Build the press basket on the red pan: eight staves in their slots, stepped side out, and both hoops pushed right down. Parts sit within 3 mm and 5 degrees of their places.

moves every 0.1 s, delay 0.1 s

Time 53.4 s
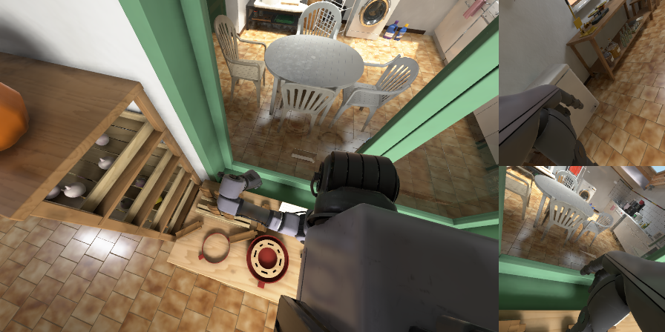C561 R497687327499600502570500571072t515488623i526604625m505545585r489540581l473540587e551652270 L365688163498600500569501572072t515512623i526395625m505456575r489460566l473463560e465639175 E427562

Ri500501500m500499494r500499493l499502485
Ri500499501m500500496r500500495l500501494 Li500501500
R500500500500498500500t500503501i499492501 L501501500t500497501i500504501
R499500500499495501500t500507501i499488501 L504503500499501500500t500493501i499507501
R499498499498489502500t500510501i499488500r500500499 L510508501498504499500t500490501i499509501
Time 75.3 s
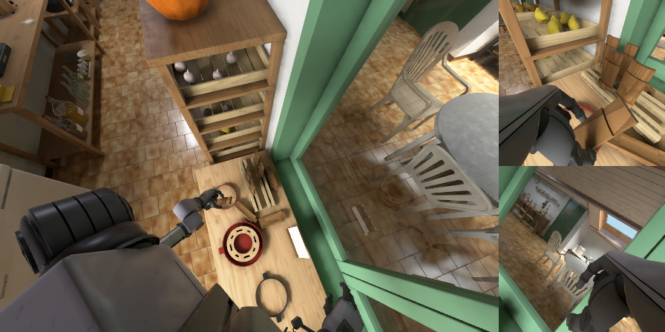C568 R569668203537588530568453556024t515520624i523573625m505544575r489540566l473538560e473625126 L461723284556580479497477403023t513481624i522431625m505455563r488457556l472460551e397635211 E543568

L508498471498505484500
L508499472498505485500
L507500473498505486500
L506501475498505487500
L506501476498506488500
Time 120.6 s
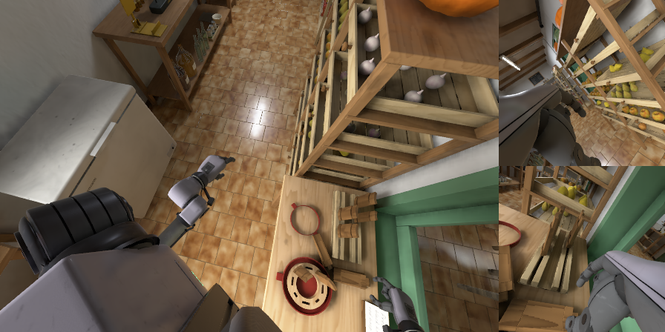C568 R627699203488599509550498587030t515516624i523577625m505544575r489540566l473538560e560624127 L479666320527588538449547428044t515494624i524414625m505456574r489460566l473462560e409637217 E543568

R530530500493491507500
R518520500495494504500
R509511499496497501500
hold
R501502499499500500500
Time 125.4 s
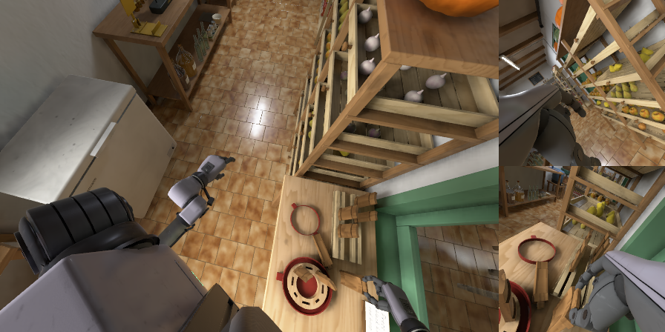C568 R609683207480598502524503597015t515527624i522569625m505545563r488542556l472540551e567613121 L479666320528588538448547428044t515494624i524414625m505456574r489460566l473462560e408637217 E543568

R505493495500466500500
R507495494501463500500
R508497494501462501500
R507498494500462501500
R507500494500463500500
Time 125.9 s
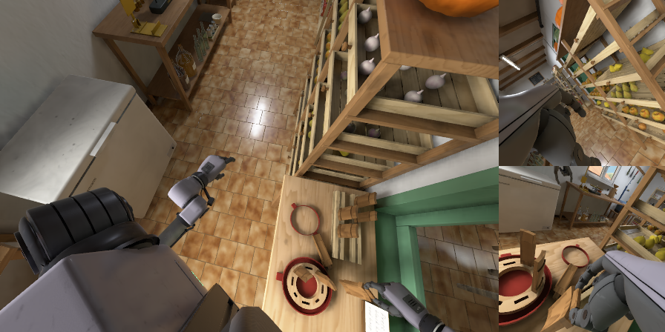C568 R611680204482598490461502592015t515527624i522569625m505545563r488542556l472540551e573618132 L479666320528588538449547428044t515494624i524414625m505456574r489460566l473462560e409637217 E543568

R506503493503467498500
R503506493508473495500
R500509492515481489500
R497511491523490486500
R495513489528496484500
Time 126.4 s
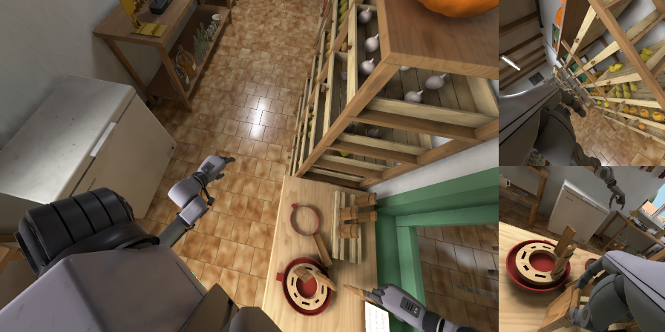C568 R613683200499600501422499563015t515527624i522569625m505545563r488542556l472540551e574624140 L479666320528588538448547428044t515494624i524414625m505456574r489460566l473462560e408637217 E543568

R494513489530499484500
R493511488526500487500
R493509484521501489500
R491507478513501493500
R488506473506500497500
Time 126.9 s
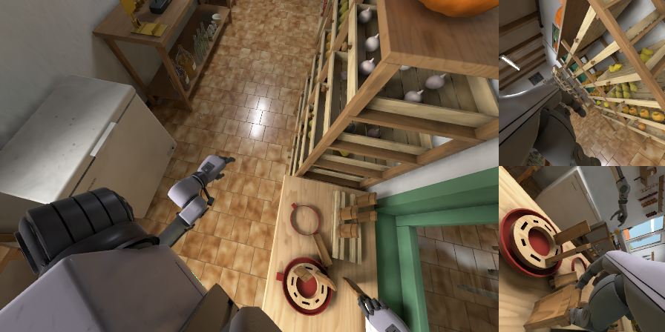C568 R610689195522587544420491559015t515527624i522569625m505545563r488542556l472540551e574601118 L479666320528588538448547428044t515494624i524414625m505456574r489460566l473462560e408637217 E543568

R485508470500500500500
R483510467496500502500
R481514465493500504500
R481519464491500505500
R481524466489500506500
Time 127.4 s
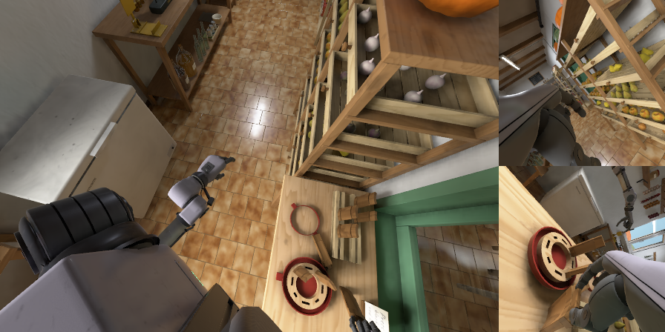C568 R601695177521589540420492560015t515527624i522569625m505545563r488542556l472540551e577588115 L479666320528588538448547428044t515494624i524414625m505456574r489460566l473462560e408637217 E543568

R483528469488500507500
R486531474487500507500
R488533478487500507500
R492532483488500506500
R495530488489500505500t503511497r500501500l500501499
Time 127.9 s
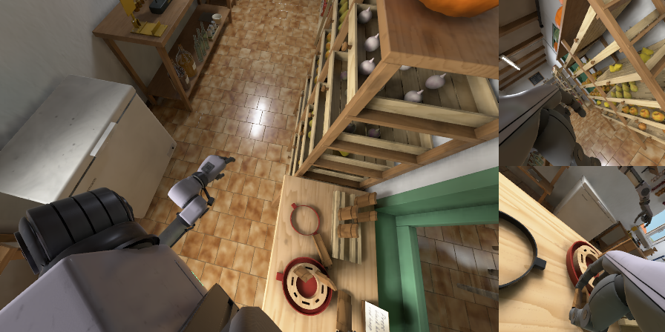C568 R592712161508598519421495561015t515527624i522569625m505545563r488542556l472540551e565603113 L479666320527588538448547428044t515494624i524414625m505456574r489460566l473462560e409637217 E543568

R497526493492500503500
R498522497495500502500
R499517498497500501500
R500511499498500501500t501508498i499492498
R500505500t501503500i500497500
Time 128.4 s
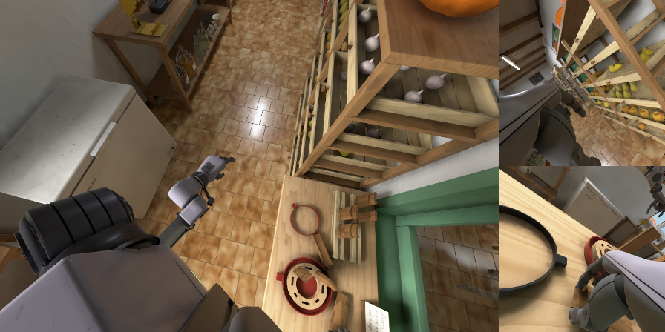C568 R590724158503600509421497561015t515527624i522569625m505545563r488543556l472540550e557620120 L479666320528588538448547428044t515494624i524414625m505456574r489460566l473462560e409637217 E543568

R500502500t500499500i500501500
hold
Rt500499500i500501500
Ri500501500
Rt500497500i500503500
Rt500492500i501506500m500499503r500499503l500499503
Rt500491500i501507500m500499507r500498506l501498505
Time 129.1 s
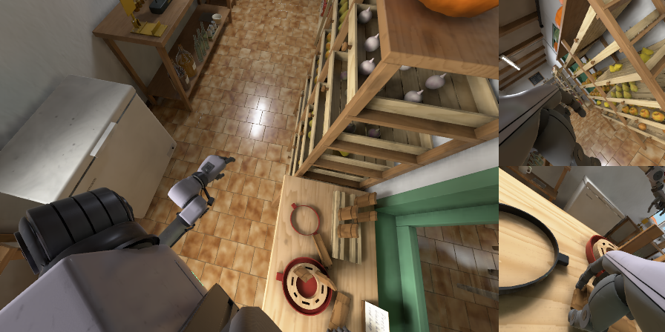C568 R590725158503600508421497562019t515525624i523571625m505545563r488543556l472540550e556622122 L479666320528588538448547428044t515494624i524414625m505456574r489460566l473462560e408637217 E543568

Ri500504500m500498507r500497507l501497506
Rm500500506r500499505l500498505
Rm500500505r500500504l500499504
Rr500500503
hold
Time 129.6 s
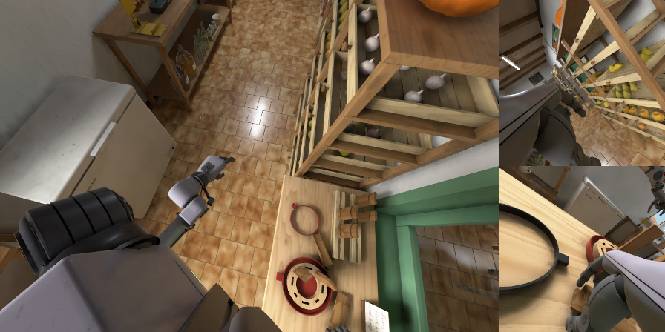C568 R590725158503600508421497562030t515516624i523578625m505543572r489540564l473537558e556622122 L479666320528588538448547428044t515494624i524414625m505456574r489460566l473462560e408637217 E543568

hold
R500497500l500500501
R500494501
R502486504499499500500
R504478510t500498500i500502500
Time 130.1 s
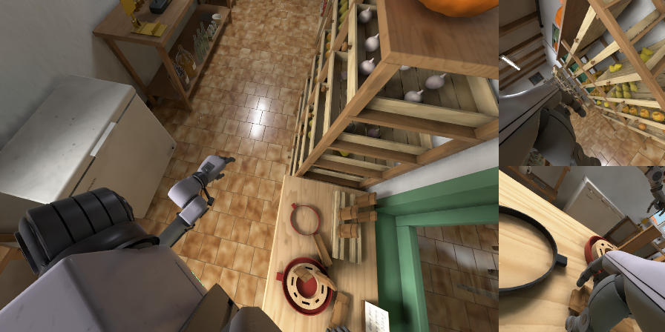C568 R591723158503600508421497561030t515516624i523578625m505543574r489540566l473537560e556621121 L479666320528588538448547428044t515494624i524414625m505456574r489460566l473462560e408637217 E543568

R510473521497499501500t500494500i501505500
R514472530496498501500t500491500i501508500
R518477536496498501500t500490500i501509500
R518486532496498501500
R513494523
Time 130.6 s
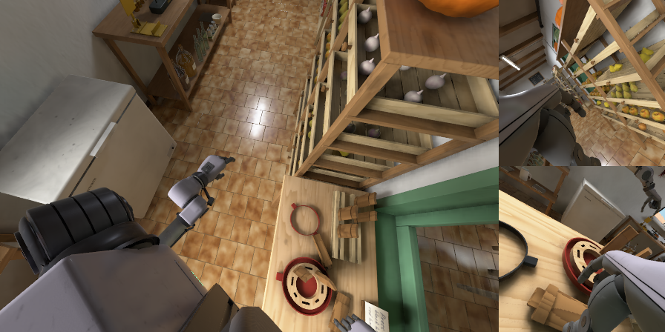C568 R597710171501600502419500559044t515506624i524587626m505543574r489540566l473537560e562617121 L479666320528588538448547428044t515494624i524414625m505456574r489460566l473462560e408637217 E543568

R507499513499499501500
R503500505
R501500502
hold
hold
hold
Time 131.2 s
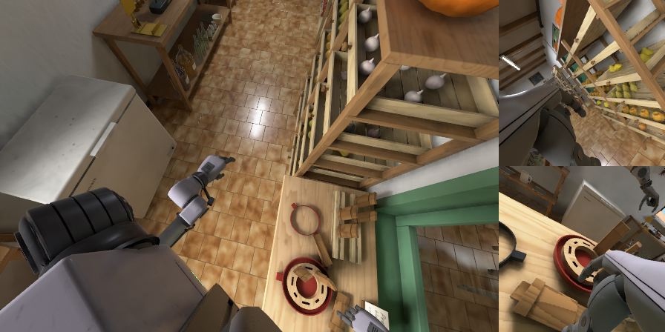C568 R600709177500600500418500558047t515504624i524588625m505543574r489540566l473537560e563623127 L479666320528588538448547428044t515494624i524414625m505456574r489460566l473462560e408637217 E543568

hold
R500500499
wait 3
E495500
E479500
E454500
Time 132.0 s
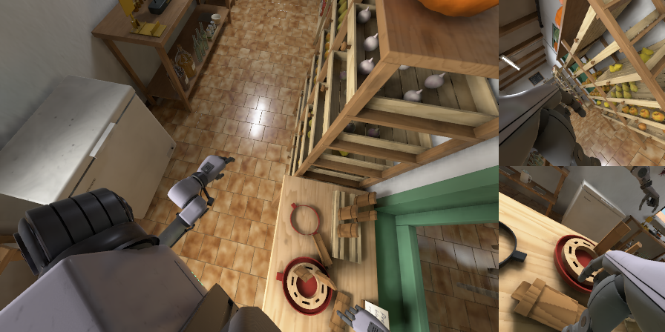C568 R601709177500600500418500557047t515504624i524588625m505543574r489540566l473537560e563623127 L479666319527588538449547428044t515494624i524414625m505456574r489460566l473462560e409637217 E542568

E426500
E398500
E374500
E354500
E340500
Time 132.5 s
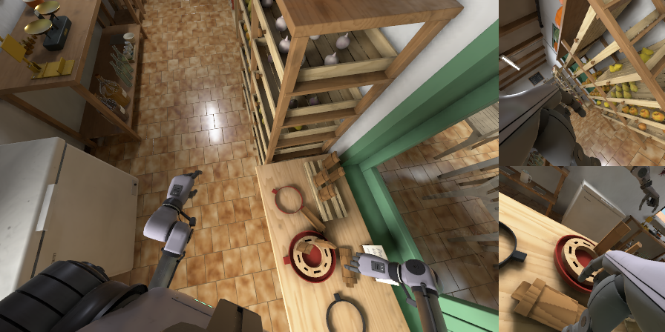C567 R617708220500600500402500519047t515504624i524588625m505543574r489540566l473537560e603622160 L447665301510588546482547414044t515494624i524414625m505456574r489460566l473462560e425636179 E515568

E332501
E329501
E334500
E344500
E361500
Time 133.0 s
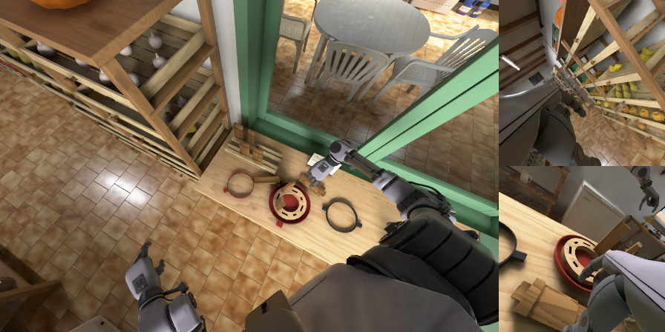C568 R585708316500600500424500435047t515504624i524588625m505543574r489540566l473537560e623622267 L416665233470588536557547432044t515494624i524414625m505456574r489460566l473462560e498636139 E463568

E384500
E408500
E438500
hold
hold
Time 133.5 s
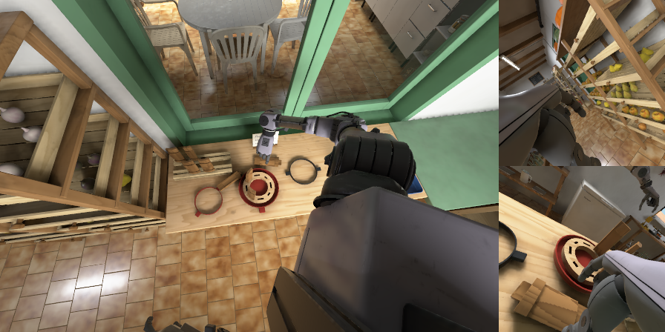C568 R522707349500600500475500403047t515504624i524588625m505543574r489540566l473537560e581621331 L431665185455588512585547477044t515494624i524414625m505456574r489460566l473462560e552635155 E431568

hold
hold
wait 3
R500503500
R500506500
R500512500
